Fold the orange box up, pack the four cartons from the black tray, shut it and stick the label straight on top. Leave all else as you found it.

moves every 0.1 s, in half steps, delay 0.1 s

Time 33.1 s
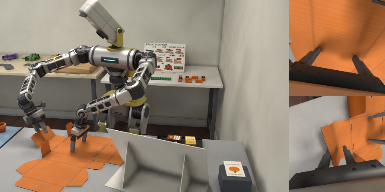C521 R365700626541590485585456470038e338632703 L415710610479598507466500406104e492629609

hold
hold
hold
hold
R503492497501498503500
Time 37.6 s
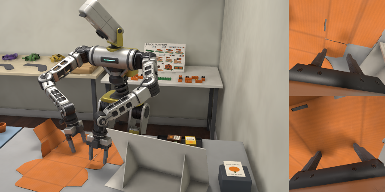C521 R417710608521597492533500594102e363637668 L448704567489599491594507466064e512623606

hold
hold
R500510500 L501510498501498498500
R500518500 L502518496
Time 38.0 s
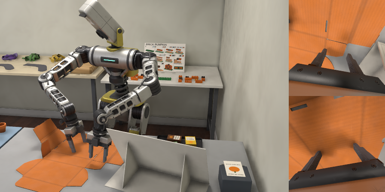C521 R417710609521597492533500594102e364637668 L448703568489599491593508465064e513622605

L500516496
hold
R499518502
hold
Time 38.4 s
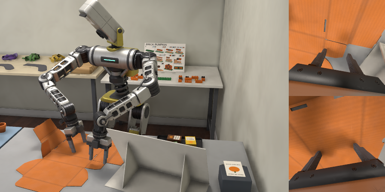C521 R417710609521597492533500594102e364638668 L448706567489599491594507466064e511624606

hold
hold
hold
L499502497
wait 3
L499516497
L496530498498502499500
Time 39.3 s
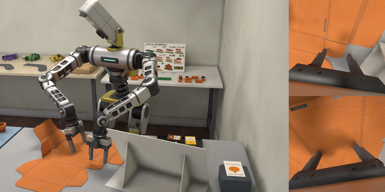C521 R417710609521597492533500594102e364638668 L448706567489599491594507466064e511624606

L496530500
L494520499500500500500
L491512501
L485504504
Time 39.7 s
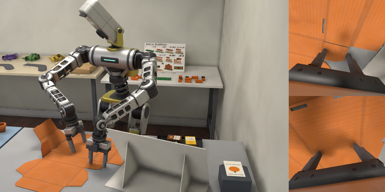C521 R417710609521597492533500594102e364638668 L447711567490599491594506466065e509627606

L483494504501500503500
L486478503501502507500
L475448509505502513500e516474494
L469440511506502516500e518470494
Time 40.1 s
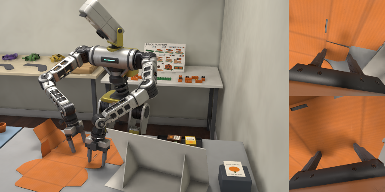C521 R417710608521597492534500594102e364638668 L446707567488599491594508465065e509626606

L497494501
L531554489501500503500
L520556493
L488516503501500503500
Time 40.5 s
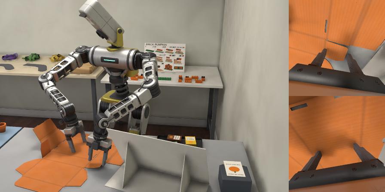C521 R417710608521597492534500594102e364638668 L448709567484598493593512465064e512626606

L469470511504502515500
L470442509509504525500
L460434513512506533500
L454444517511506531493e520490500
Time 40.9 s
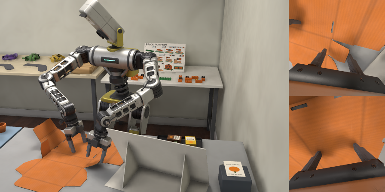C521 R417710608521597492534500594102e364638668 L443701568472596497590525465065e515626606

L449464517509504524500
L447482517506502518484
L446504518504502511500
L446518518503500503492
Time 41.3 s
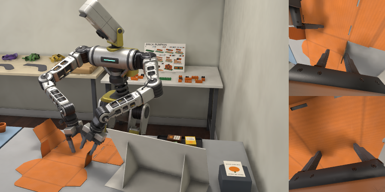C521 R417710608521597492534500594102e364638668 L432694573457590503584541464047e516625606

L450536516
L455548513500500500500
L470556509
L487546505498500499500
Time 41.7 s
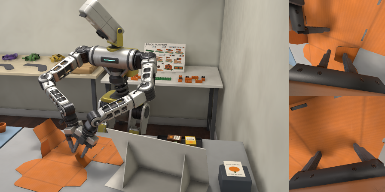C521 R417710608521597492534500594102e364638668 L422702576457590504584542464039e507630607

L512500512498498495500e511484494
L537452525497498488506
L566436544494498482500
L587446561493498480508
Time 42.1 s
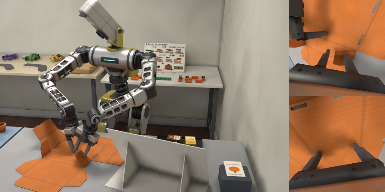C521 R417710608521597492534500594102e364638668 L426699581462593501586536464044e508627606

L599470575499498478500
L602494583504498476505e570464508
L603510585507498475500
L600518586508498475505
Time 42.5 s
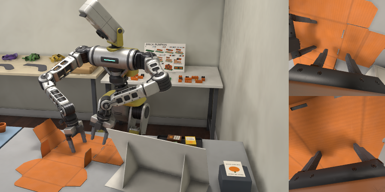C521 R417710608521597492534500594102e364638668 L448694597478598499592520465057e525617606

L586534583507500479500
L566546574503500484500
L545548558501500487500e511516505
L526542541e497512501
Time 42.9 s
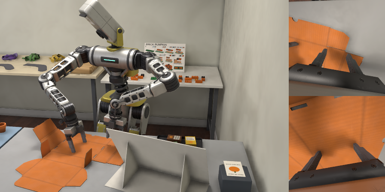C521 R417710608521597492534500594102e364638668 L465702614491600502594509466062e535618609

L511526520502500496500e497512501
L502510505501500498503e500506500
Le498502499
L498500499
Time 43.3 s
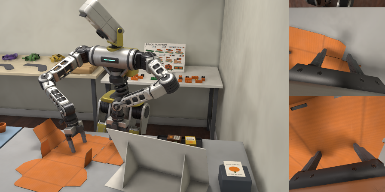C521 R417710608521597492534500594102e364638668 L467706618494600502594507466065e535620609

hold
hold
hold
L497514497
L494528498502502501500
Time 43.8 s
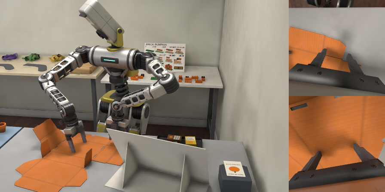C521 R417710608521597492534500594102e364638668 L467706618494600502594507466065e535620609

L494528499
L494520499
L490512502
L487504505
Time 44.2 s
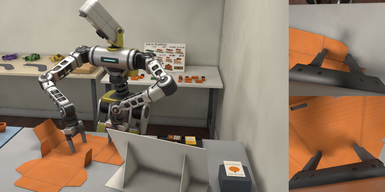C521 R417710608521597492534500594102e364638668 L465711618494600502594507466066e533623609

L485494504503500503497
L488478503504500506500
L475448507504500515500e513474501
L470438509506502518500
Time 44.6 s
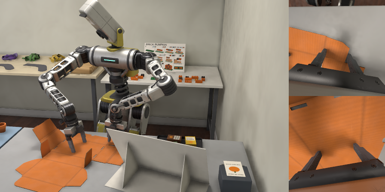C521 R417710608521598493533500594102e364638668 L464708619493600503594508466065e532623609

L499492497502502510500
L532554486499500502500
L520554489500500500500
L488514503502500505500
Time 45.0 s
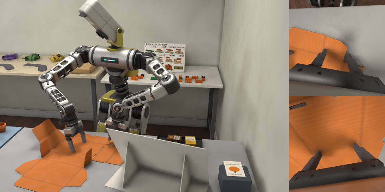C521 R417710608521597493533500594102e364638668 L466709618489599505593512466063e536621610

L469470511506500516500
L470442509509500525500
R504518502 L462432512510500533500
L454442515512502533494
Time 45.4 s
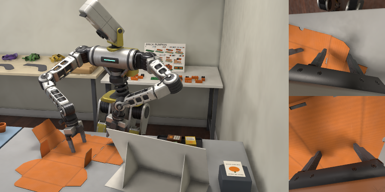C521 R417710608521598493533500594102e364638668 L461702620476597509591525467064e539621611

L449462517509502525500e500494500
L449482517506500516488
L446502518505500509500
L446518518503500503492
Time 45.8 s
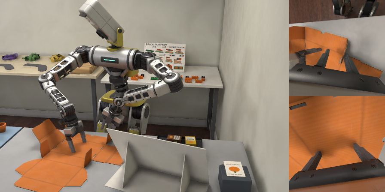C521 R417710608521598493533500594102e364638668 L450695624461591514585541468047e540620612

L450534516
L455546513
L469552511
L485546504
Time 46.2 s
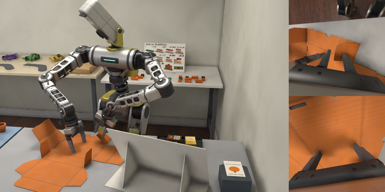C521 R417710608521597493533500594102e364638668 L439704628461591515585542469039e527627609

L503498499498500495500e491492496
L516446494494504489505e499458491
L524430491483526488500e502442490
L533440490474552489505
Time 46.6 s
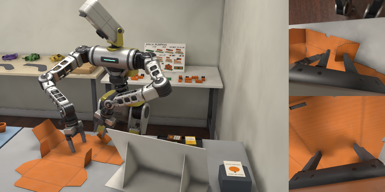C521 R417710608521598493533500594102e364638668 L441699627466593513586536464044e526625608

L537454490470566489500
L538464492468570488500
L535476495471574487500
Re504508500 L528488497476576485506e486464496
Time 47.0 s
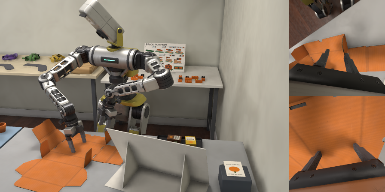C521 R417710608521598493533500594102e364638668 L449689626478597504559517421048e528614607

L523494497481576483500e478466495
L522496499481576483504e480474496
L522498501483574484500e477476497
L519500502483568484504
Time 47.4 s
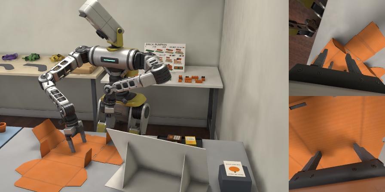C521 R417710608521598493533500594102e364638668 L455687626490599498506499400058e524607606

L515502500486558487500
L512502498489546491500
L508502497493526495500
L503500499499508497500
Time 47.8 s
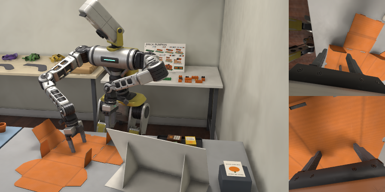C521 R417710608521598493533500594102e364637668 L458688626496599490467490406062e521603606

hold
L499500497500500500503
L499502497
hold
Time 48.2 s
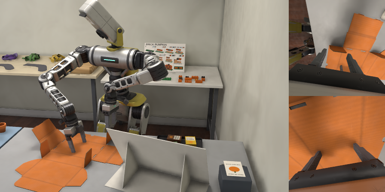C521 R417710608521598493533500594102e364637668 L458687626496599490465489407065e520603606

hold
hold
R504520502 L495528502499496502500
R504522502 L490552502497496501500
L490558498497498501500
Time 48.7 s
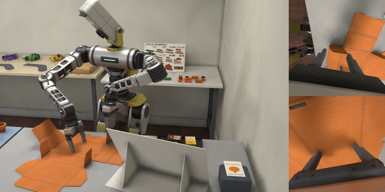C521 R417710608521598493533500594102e364637668 L457691626496599489467489406065e519605605

R504524502 L493548491497498503500
L501540483498498499500
L502534479503500497500
L498520475506500496500
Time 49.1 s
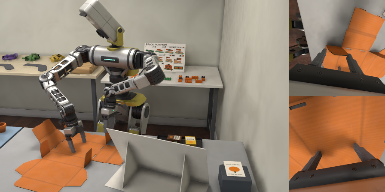C521 R417710608521597492533500594102e364637668 L455694624493598482468480407065e517609605

L496508474506500496500
L491494466e497484501
L484482456
L478478440504500500500
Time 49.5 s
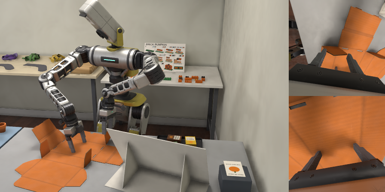C521 R417710608521597492534500594101e364638668 L453693619494598483467482407066e516607605

L474486433504500500500
L471500425504498500500
L473516425505500498500
L477532431505500498500
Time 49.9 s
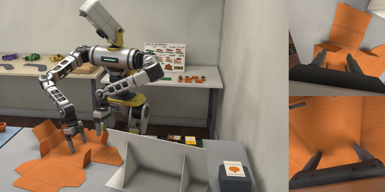C521 R417710608521597492534500594101e364637668 L448689606496599488468488406065e516605605

L482540440505500498500
L491538461504500500500
L497524481
L508490508e508482501
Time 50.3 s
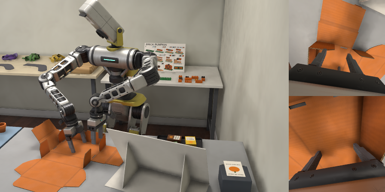C521 R417710608521597492534500594101e364637668 L444694595497600493468492406064e511609604

L512458518498500499504
L499454478497500501500
L482470429497500501524
L473494406497500501500
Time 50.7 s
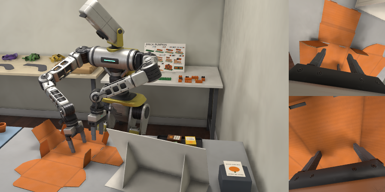C521 R417710608521597492534500594101e364638668 L443686590497600492468491406090e511605605

L470512402497500501510
L473520415e452528499
L480520435e458518502
L487512464e473510502
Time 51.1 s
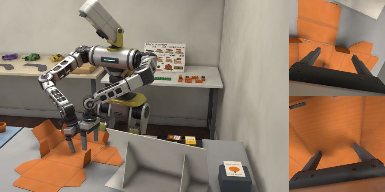C521 R417710608521597492534500594101e364638668 L438689574497600491468490406100e504610605

L495506487
hold
hold
L495502491500504500500
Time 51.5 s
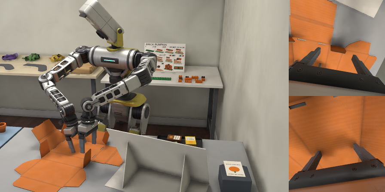C521 R417710608521597492534500594101e364638668 L437690571496599490468490406100e501611605

L492506488498506499500
L494530493
L499554502500502500504
L503560508
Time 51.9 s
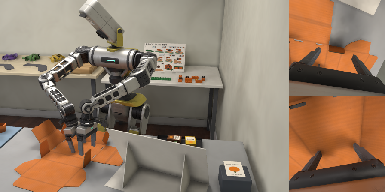C521 R417710608521597492534500594101e364638668 L436695570496599490465489407104e499615605

L506548511500500500504
L507524518503500497500
L508498521508500497500
L508476523512500497500
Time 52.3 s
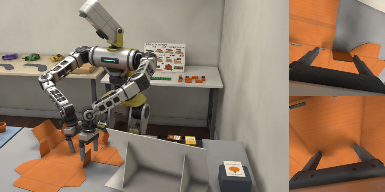C521 R417710608521597492534500594101e364638668 L438701574498600492465491407108e499618606

L509466525518500494500
L511464535521500492500
L515466546524500491500e507480499
L519474556526500489500e507484499
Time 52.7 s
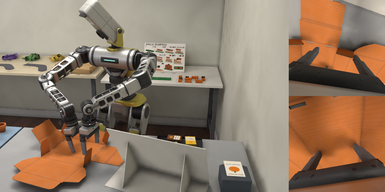C521 R417710608521597492534500594101e364638668 L439693579501600502465503406110e501615605

L521480559526500489500e507488499
L521492563526502489500
L523504564525502491500
L522518560523500492500
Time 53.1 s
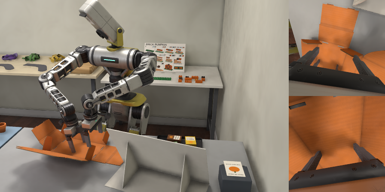C521 R417710608521597492533500594102e364638668 L443687590507598516465518408109e503610605

L522532555518500494500
L521542548511500496500
L519546541503500497503
L516546524498500499500
